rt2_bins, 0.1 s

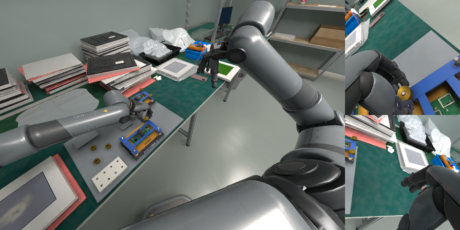R 504 -291 334, 0 0 -100, 100 0 0, 96, tips 17 -13 122, 29 106 123, 6 107 125, -18 107 121. L 567 3 91, 0 1 -100, -56 83 1, 19, tips 17 -30 123, 25 -67 124, 6 -64 123, -13 -41 65. Base. Camera 124 -22 597, 63 -19 -75, -29 -96 0

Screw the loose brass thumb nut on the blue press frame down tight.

0 128 128 128 128 128 128 0 128 128 128 128 128 128 128 128 128 128 128 128 128 128 128 128 128 98 248 128 127 128 128 129 128 128 129 128 128 128 127 128 128 128
